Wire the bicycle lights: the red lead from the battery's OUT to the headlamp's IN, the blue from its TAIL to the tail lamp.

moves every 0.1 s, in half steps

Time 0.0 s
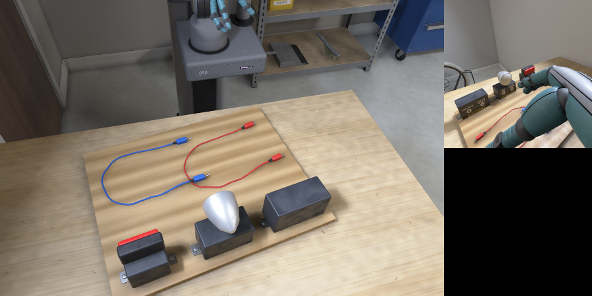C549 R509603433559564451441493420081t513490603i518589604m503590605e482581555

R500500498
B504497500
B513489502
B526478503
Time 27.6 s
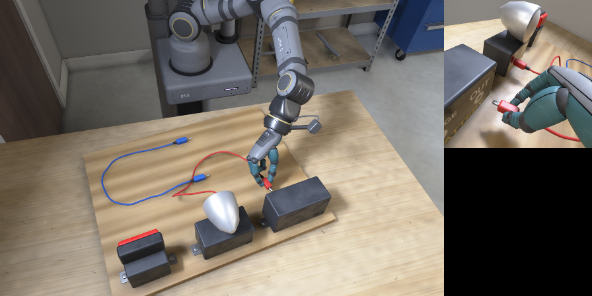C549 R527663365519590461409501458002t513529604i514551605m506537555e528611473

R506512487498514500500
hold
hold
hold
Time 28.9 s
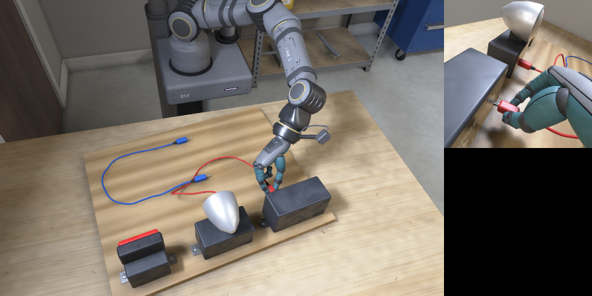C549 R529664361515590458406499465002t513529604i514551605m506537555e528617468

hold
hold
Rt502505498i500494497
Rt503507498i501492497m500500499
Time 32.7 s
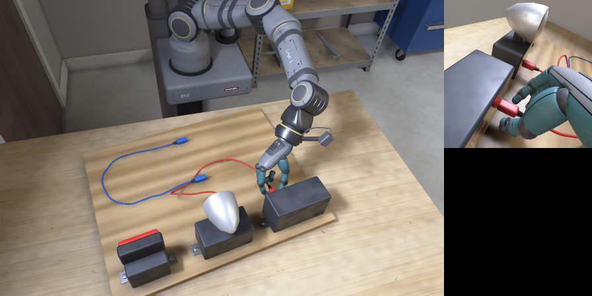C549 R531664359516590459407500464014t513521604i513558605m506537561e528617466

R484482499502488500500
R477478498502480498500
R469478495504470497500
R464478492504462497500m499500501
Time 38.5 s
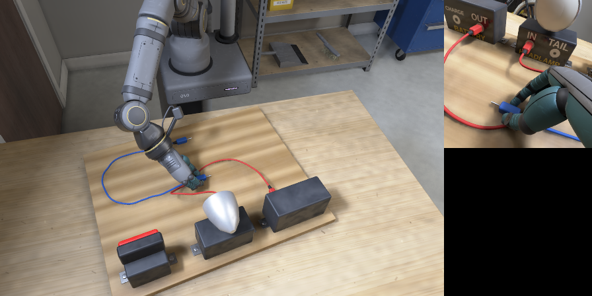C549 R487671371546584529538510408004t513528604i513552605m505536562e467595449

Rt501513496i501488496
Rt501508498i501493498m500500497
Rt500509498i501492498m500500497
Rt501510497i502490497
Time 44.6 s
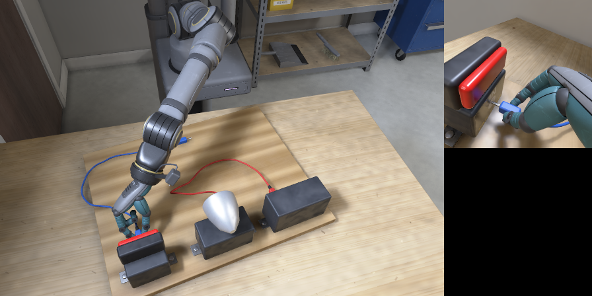C549 R459664331523586455407506463002t513529604i513551605m506538555e494614439

hold
hold
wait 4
R502500498
hold
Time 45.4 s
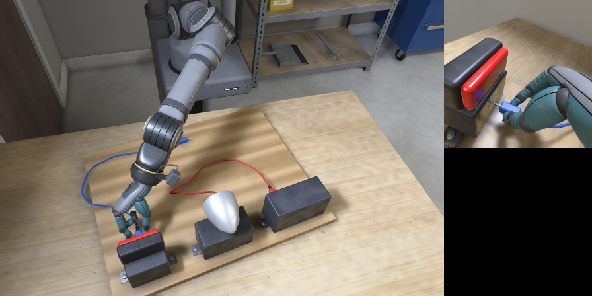C549 R460664331523586454407506463002t512529604i513551605m506538555e494614439

Rt502504499
hold
Rt502505498i501494498
Rt502507498i501492498m500500499
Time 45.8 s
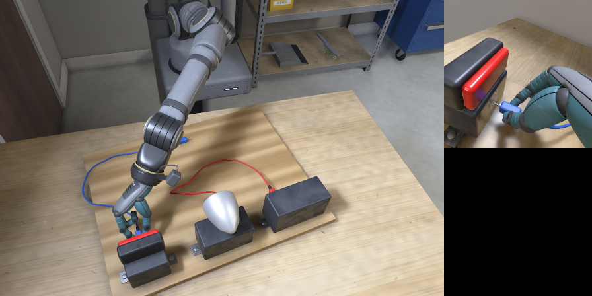C549 R460664331523586454407506463002t513529604i513551605m506538555e494615439

Rt502508498i502491497
R500500498t502514495i502485494
R501502494t503522491i504478490
R505502491t503523490i504478490
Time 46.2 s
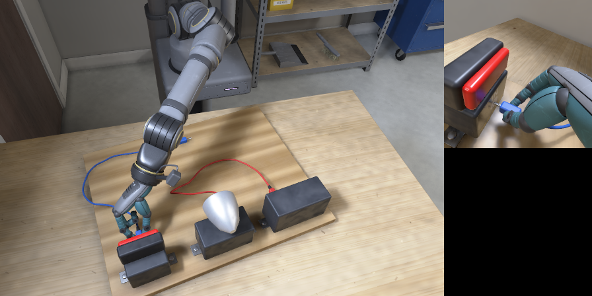C549 R460664331523586454407506463001t513530604i513550605m506538554e494615439

R506502489m500500499
R508502488i504477489
R508502488
R510502486
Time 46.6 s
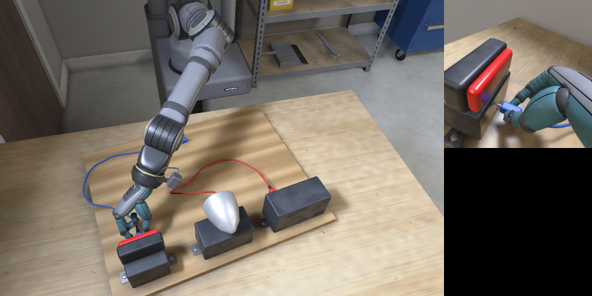C549 R460664329523586454407506463000t512531604i513550605m506538553e493616438

R510502486500500500500
R511502484
R511502484
R511504484
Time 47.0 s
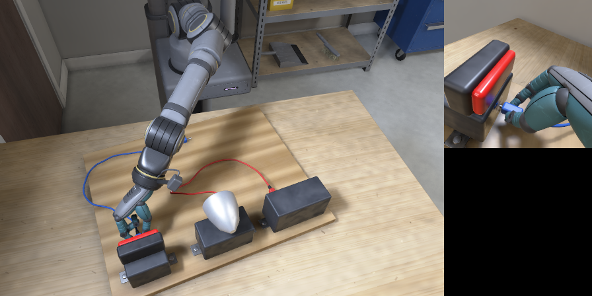C549 R460664328523586455407505464000t510531604i513550605m506537553e492618437

Rt507522490
hold
R508502490
hold
hold
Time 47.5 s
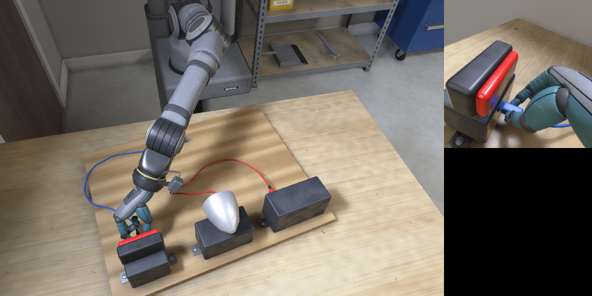C549 R461664328523586455407506464000t511531604i513550605m506537553e492619436

R506502497
R502500502
R499500504
R499500504t505517493i503482492
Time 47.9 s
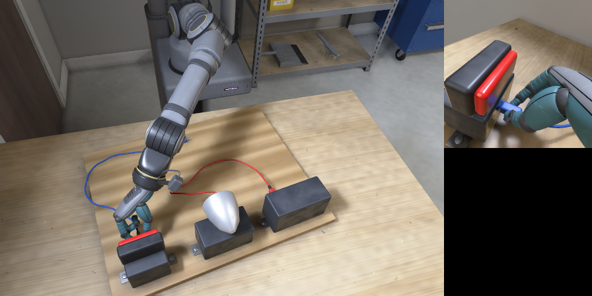C549 R461664328523586454407505463000t513531604i513550605m506537553e492618437

R499500504t501506498i501494498
Rt499500500i500501500
Rt498499500i500501500
Rt498498500i500501500
Rt499498500i500502500
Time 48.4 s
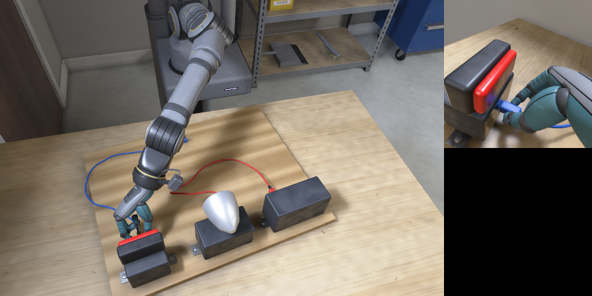C549 R461664328523586454407505463004t512529604i513553605m506537553e493617437

Rt500492500i500505500m500500501
Ri500506500m500498503
Rt501494500i500504500m500500505
Ri500501500m500501506
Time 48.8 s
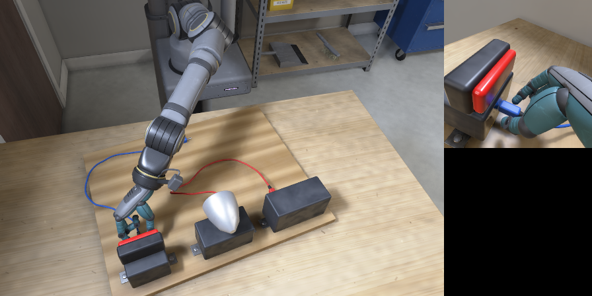C549 R461665329523586454407506463013t512522604i513558605m506536555e493617437

R500498500m500500505
R498490502m499500505
R497482509
R496472521500496500500
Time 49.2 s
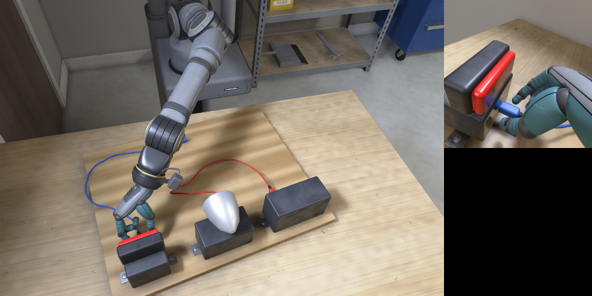C549 R460664329523586455407505463014t512521604i513558605m505537562e493616438

R496466533500490500500m500500501
R496466543500480500500e511436537
R497472549500468500500e496424543
R497478553500458500500e474416549
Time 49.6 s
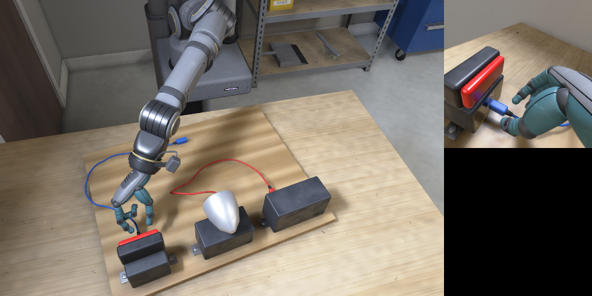C549 R460659334527586456411505456014t512521604i513558605m505537562e494607443

R498484557500452502500
R498488559498450502500
R503490560498448502500
R503492560498448500500
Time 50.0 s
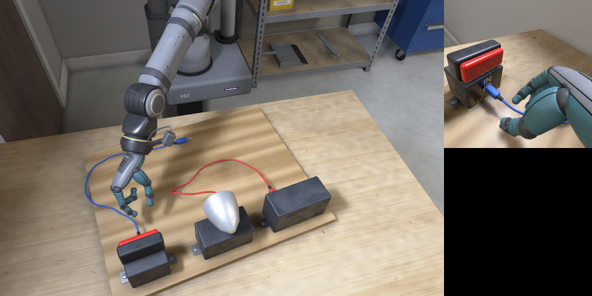C549 R460657344536586464425504434014t512521604i513558605m505537562e486594450

R503492560498446500500
R503492562498446500500
R503494562498446500500
R505496564498448500500
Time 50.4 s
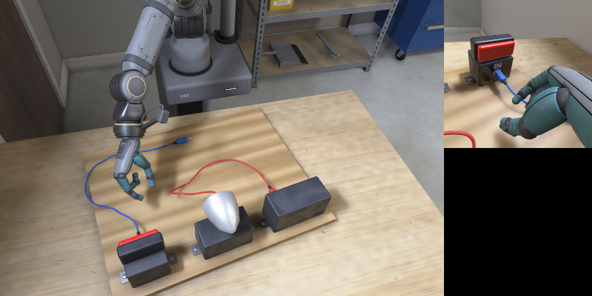C549 R461656354545586475446504416014t512521604i513558605m505537562e474586458

R505498564498448500500
R506500566498446500500
R506502566498446500500
R506502568498446500500
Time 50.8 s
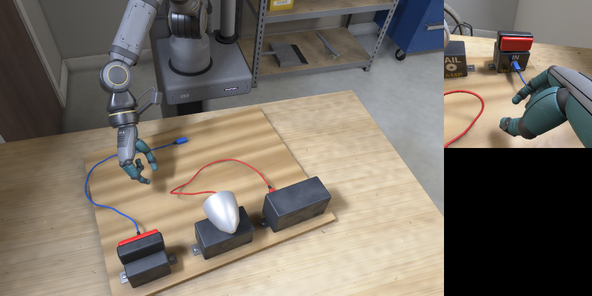C549 R462656364550586487471502404014t512521604i513558605m505537562e468584463

R508504570498448498500
R509506574498448498500
R509508576498448498500
R510510579500448498500
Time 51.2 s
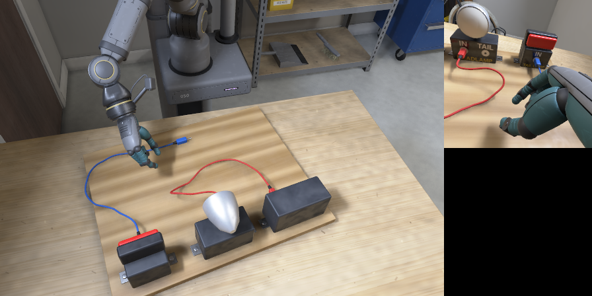C549 R463657376552585500498501400014t512521604i513558605m505537562e465582466

R512510581500448500500
R512512581500452498500
R514510577500456498500
R512510569500464498500
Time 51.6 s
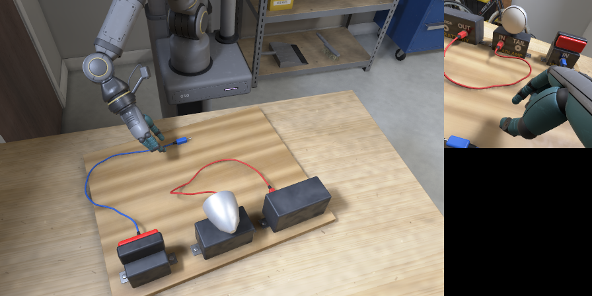C549 R465659389551585513525500403014t512521604i513558605m505537562e463582468

R512510559500470500500
R510508545500478500500
R508506531500484500500
R503502518
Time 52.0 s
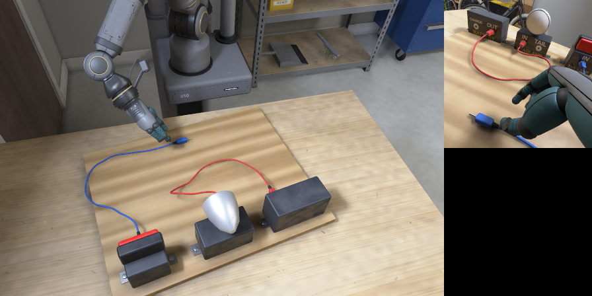C549 R467660397549585519538500407014t512521604i513558605m505537562e463581470

hold
hold
R500500500
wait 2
R511506502t501502500i500499500
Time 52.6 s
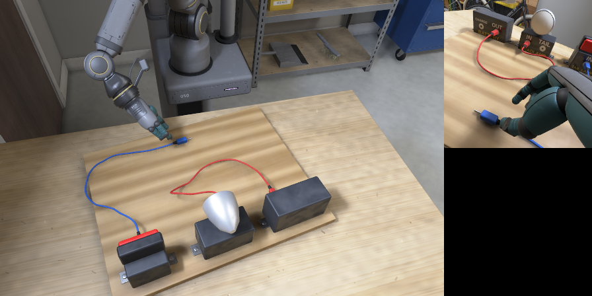C549 R467660398548585521540500408014t512521604i513558605m505537562e463581470

R519514507t501506499i501495499m500500498
R530530511502500500500t501501500i500499500m501500500
R535542514t500498500m500500501
R530550511i499502501m500500501
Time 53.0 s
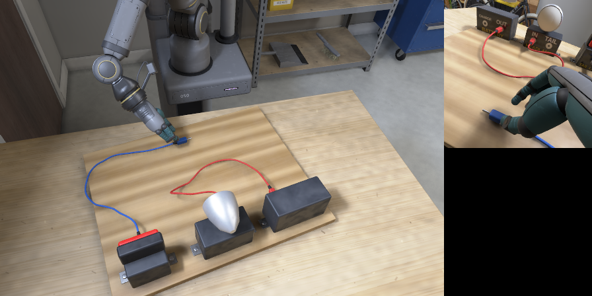C549 R471665400548585521540500408011t513523604i513557605m506536562e464580470

R522548508
R511536504
R504526501
hold
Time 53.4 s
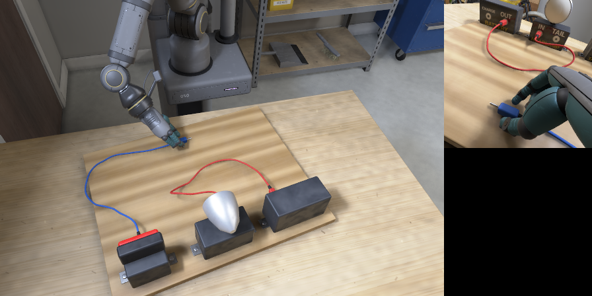C549 R473670401548585521540500408013t513521604i513558606m505537562e463581468

R500508500
hold
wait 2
Rt500504501i500494500
hold
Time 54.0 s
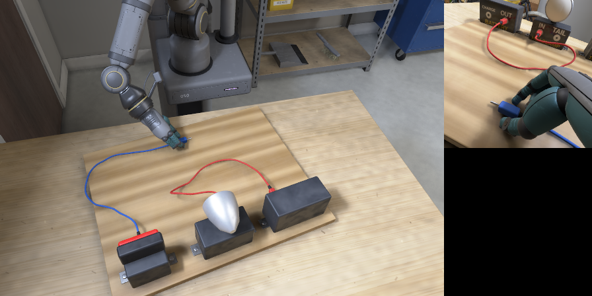C549 R473671401548585521540500408013t513521604i513557606m505537562e463582468

Rt500504500i500493499
Rt500505500i501492499
Rt500506500i501493500
hold
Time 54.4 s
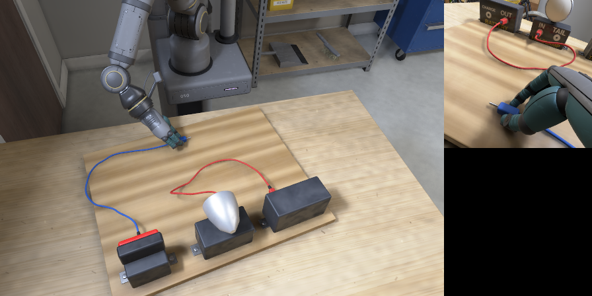C549 R473671401548585521540500408005t513525605i513549606m505537562e463582468

Rt500502499i500499499
Rt500507497i501494497m500500499
Rt501511496i502490496m500500497
Rt500510497i501491497
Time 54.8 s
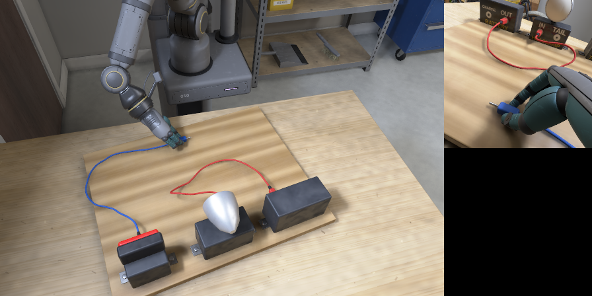C549 R473671401548585521540500408003t513527604i514548605m505537561e463582468

Rt500506499i501495499m500500497
Rm500500497
Ri501494498
Rm500500497
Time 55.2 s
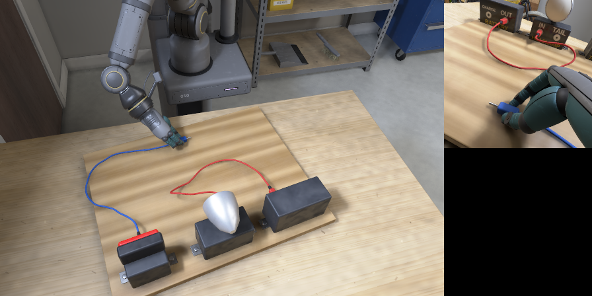C549 R473671401548585521540500408003t513527605i514549606m505537558e463582468

hold
hold
R500492498500502500500
R502482498500504498500
